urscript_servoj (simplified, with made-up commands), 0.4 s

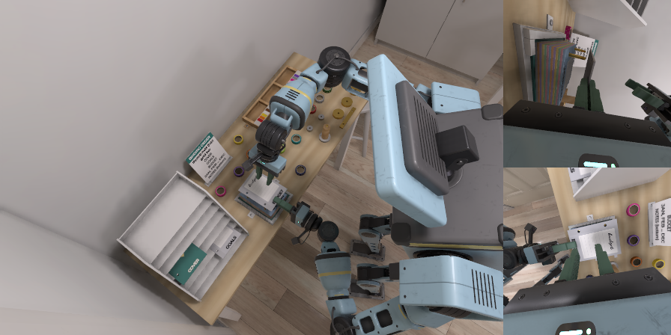R joints 126 24 -94 91 -82 75 2, 545 -41 214, 11 23 -97, 91 -42 0, 30. L joints 55 25 -74 111 127 50 -3, 501 -15 91, 91 -42 1, 0 3 100, 2. Torso joints 412. Base. Camera 417 404 1224, 16 -42 -89, -98 -18 -9
right: servoj([2.1915, 0.4182, -1.6490, 1.5908, -1.4280, 1.3007, 0.0323])
right: rq_move(186)
left: servoj([0.9512, 0.4391, -1.2961, 1.9365, 2.2113, 0.8796, -0.0583])
left: rq_move(250)
set_torso([0.412])
set_base([0.000, 0.000, 0.0000])

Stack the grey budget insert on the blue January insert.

left: servoj([0.9456, 0.4374, -1.2963, 1.9246, 2.1984, 0.8724, -0.0464])
left: rq_move(248)
set_base([0.000, 0.000, -0.0001])
